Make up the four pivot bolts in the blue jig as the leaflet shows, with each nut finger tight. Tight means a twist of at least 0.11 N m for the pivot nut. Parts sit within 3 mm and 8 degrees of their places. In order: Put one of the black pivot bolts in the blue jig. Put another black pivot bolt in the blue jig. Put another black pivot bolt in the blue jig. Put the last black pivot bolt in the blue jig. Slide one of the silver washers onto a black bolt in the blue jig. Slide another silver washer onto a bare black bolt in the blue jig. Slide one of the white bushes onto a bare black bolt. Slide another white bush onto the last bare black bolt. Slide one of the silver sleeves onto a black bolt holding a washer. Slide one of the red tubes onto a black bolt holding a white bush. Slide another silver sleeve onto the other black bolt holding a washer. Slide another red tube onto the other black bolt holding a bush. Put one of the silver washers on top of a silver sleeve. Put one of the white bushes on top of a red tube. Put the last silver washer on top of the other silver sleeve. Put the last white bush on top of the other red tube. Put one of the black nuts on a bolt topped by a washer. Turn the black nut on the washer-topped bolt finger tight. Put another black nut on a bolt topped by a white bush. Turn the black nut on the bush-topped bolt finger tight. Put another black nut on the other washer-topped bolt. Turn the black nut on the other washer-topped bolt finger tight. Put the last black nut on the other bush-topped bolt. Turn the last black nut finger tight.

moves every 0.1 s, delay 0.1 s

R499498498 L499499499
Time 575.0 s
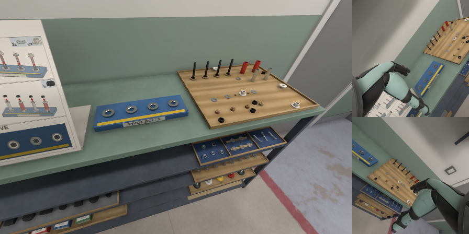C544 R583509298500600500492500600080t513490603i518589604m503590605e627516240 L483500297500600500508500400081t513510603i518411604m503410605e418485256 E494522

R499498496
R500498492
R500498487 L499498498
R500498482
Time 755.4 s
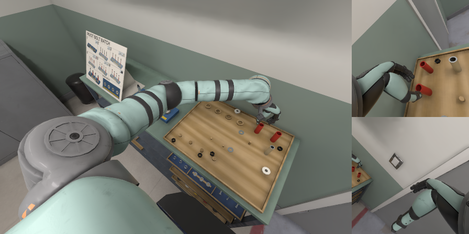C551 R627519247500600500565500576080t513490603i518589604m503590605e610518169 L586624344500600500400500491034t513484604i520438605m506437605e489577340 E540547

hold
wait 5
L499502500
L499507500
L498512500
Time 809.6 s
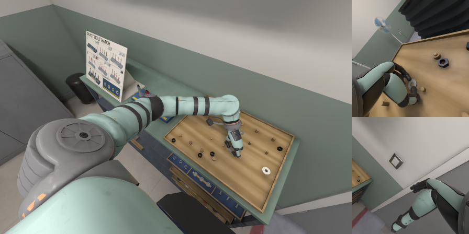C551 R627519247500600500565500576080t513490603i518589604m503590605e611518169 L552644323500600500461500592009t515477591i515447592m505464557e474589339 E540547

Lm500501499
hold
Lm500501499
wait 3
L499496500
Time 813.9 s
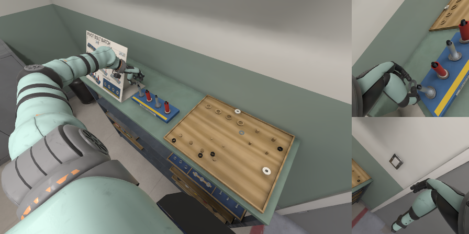C551 R627519247500600500565500576080t513490603i518589604m503590605e611518169 L444618413500600500420500440008t515477591i515447592m504465555e408555333 E540547

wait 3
L501498498
hold
L500498498
hold
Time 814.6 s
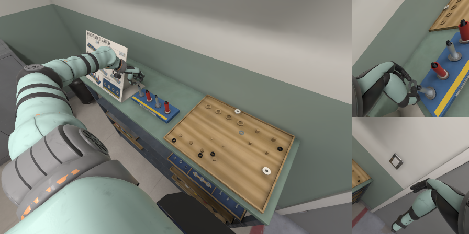C551 R627519247500600500565500576080t513490603i518589604m503590605e611518169 L444618413500600500420500440008t515477591i515447592m504465555e408555333 E540547

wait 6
L499502498
L499506498
L499505499
L500503499
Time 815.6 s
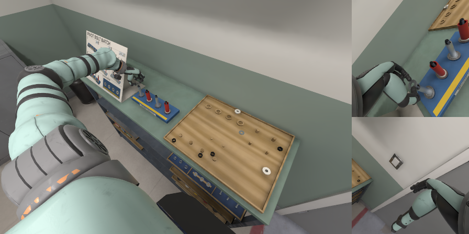C551 R627519247500600500565500576080t513490603i518589604m503590605e611518169 L444621413500600500420500440008t515477591i515447592m504465555e408556333 E540547

L500502499
L500502499
L500503499
L499504498e502500503
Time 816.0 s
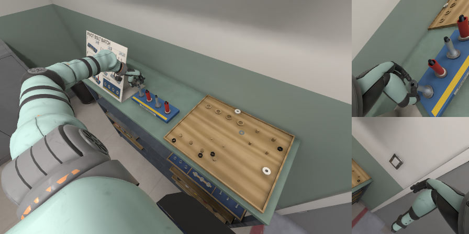C551 R627519247500600500565500576080t513490603i518589604m503590605e611518169 L444622413500600500420500440008t515477591i515447592m504465555e409558333 E540547

L499502498e501499501
L500499499
hold
hold
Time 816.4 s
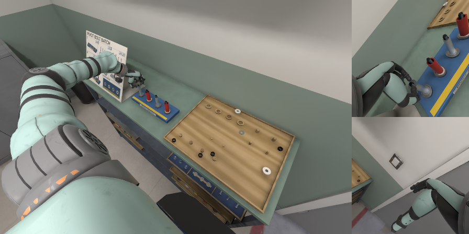C551 R627519247500600500565500576080t513490603i518589604m503590605e611518169 L444624413500600500420500440008t515477591i515447592m504465555e409557333 E540547

Lt500498499i501503499m500501499
Lt500499500i500501500m500500499
Lt500501500i500499500m500499500
Lt500502500i500498500m500500501
Lt500503500i500497500m500500501
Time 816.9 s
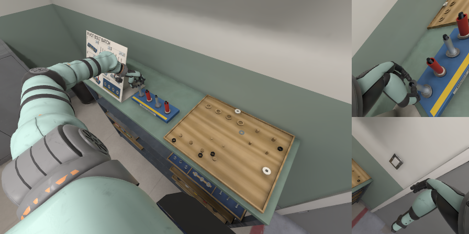C551 R627519247500600500565500576080t513490603i518589604m503590605e611518169 L444624413500600500420500440009t515477591i515446592m504465555e409557333 E540547

Lt499505500i499493500m500500503
Lt499503500m501499504
Li499496499m501499505
Li500499499m501499504
